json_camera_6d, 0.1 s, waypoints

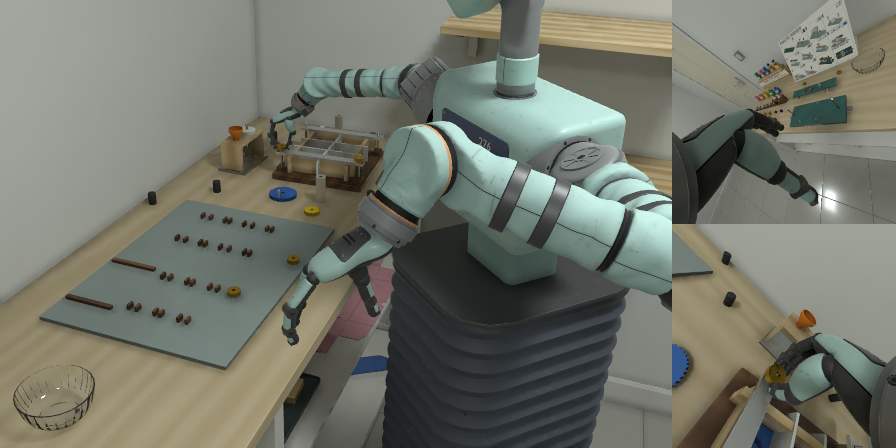R -144 -213 1935, -3 90 44, -94 -18 31, 18, tips 12 25 104, 20 56 105, 5 54 104. L -3 104 784, -2 88 48, 91 -19 38, 81, tips 13 10 103, 18 -89 104, 3 -90 105. Base. Camera 828, 2 -88 -48
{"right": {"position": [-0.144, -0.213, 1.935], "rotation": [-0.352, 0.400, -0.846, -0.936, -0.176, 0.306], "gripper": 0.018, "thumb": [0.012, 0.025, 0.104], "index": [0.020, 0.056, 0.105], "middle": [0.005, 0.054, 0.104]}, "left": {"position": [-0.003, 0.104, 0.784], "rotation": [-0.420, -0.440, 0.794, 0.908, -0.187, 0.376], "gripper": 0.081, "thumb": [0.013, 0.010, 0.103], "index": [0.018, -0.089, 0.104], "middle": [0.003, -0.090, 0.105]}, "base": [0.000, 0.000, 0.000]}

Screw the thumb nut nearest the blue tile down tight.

{"right": {"position": [-0.146, -0.214, 1.934], "rotation": [-0.552, 0.344, -0.760, -0.833, -0.265, 0.486], "gripper": 0.003, "thumb": [0.016, 0.045, 0.096], "index": [0.018, 0.044, 0.102], "middle": [0.005, 0.046, 0.101]}, "left": {"position": [-0.005, 0.105, 0.784], "rotation": [-0.419, -0.441, 0.793, 0.908, -0.187, 0.375], "gripper": 0.081, "thumb": [0.013, 0.010, 0.103], "index": [0.018, -0.089, 0.104], "middle": [0.003, -0.090, 0.105]}, "base": [0.000, 0.000, 0.000]}
